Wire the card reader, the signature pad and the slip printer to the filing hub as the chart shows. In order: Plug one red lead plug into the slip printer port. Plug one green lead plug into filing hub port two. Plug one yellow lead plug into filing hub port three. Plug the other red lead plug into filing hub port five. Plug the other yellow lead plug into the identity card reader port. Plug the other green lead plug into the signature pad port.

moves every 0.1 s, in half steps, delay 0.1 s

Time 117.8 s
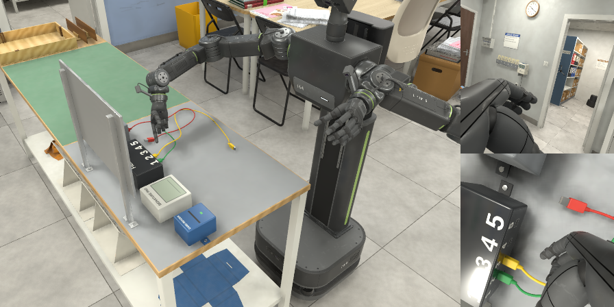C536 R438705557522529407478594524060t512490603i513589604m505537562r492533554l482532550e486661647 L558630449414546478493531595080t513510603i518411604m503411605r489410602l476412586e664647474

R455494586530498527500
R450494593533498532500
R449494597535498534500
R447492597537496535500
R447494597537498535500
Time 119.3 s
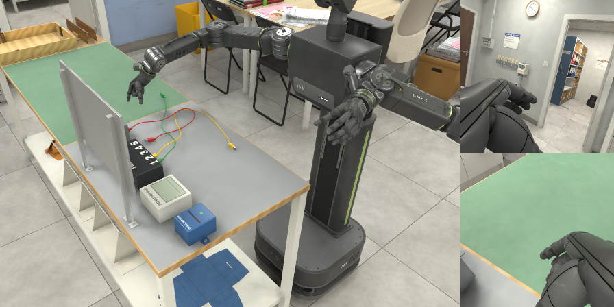C536 R405704615484587453431523568061t512490603i513589604m505537562r492534555l482532550e492652662 L558630449414546478493532595080t513510603i518411604m503411605r489410602l476412586e664647474

R467498563524498524500
R479500543517500517500
R490498525
hold
hold
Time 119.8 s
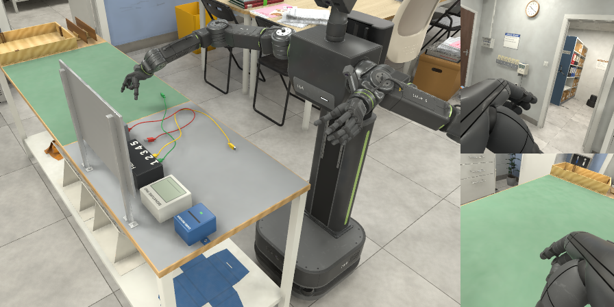C536 R398704628470590468428501569061t512490603i513589604m505537562r492534555l482532550e493652664 L558630449414546478493532595080t513510603i518411604m503411605r489410602l476412586e664647474

hold
hold
B500503500
B500513500
B500526500
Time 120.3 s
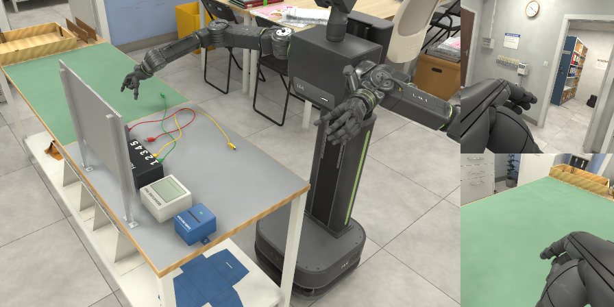C536 R398705628470590468428500569061t512490603i513589604m505537562r492534555l482532550e493652664 L558630449414546478493532595080t513510603i518411604m503411605r489410602l476412586e664647474

B500539500
B500550500
B501558500
R502498498 B501562501
B500563501
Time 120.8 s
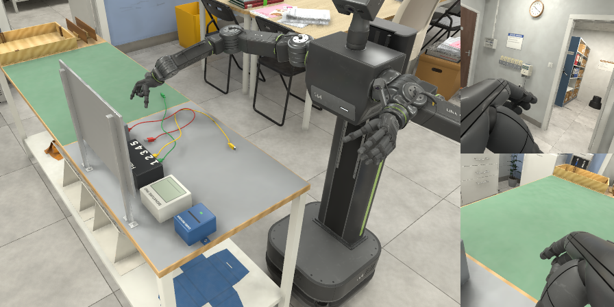C536 R414704608469590468428500569061t512490603i513589604m505537562r492534555l482532550e507652647 L574630428414546478493531595080t513510603i518411604m503411605r489410602l476412586e678648457

B500560500
B500554500
B500546500
B500534500
B500521500
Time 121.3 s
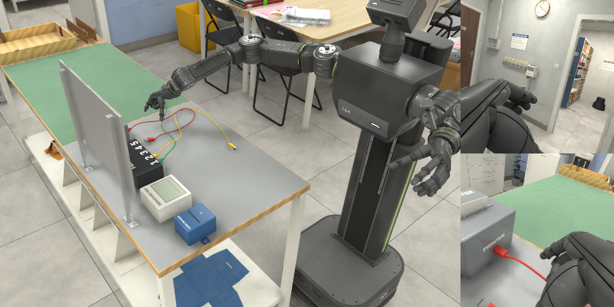C536 R431704584469590468428500569061t512490603i513589604m505537562r492534555l482532550e525652622 L592631405414546478493531595080t513510603i518411604m503411605r489410602l476412586e696647433

hold
hold
hold
hold
hold
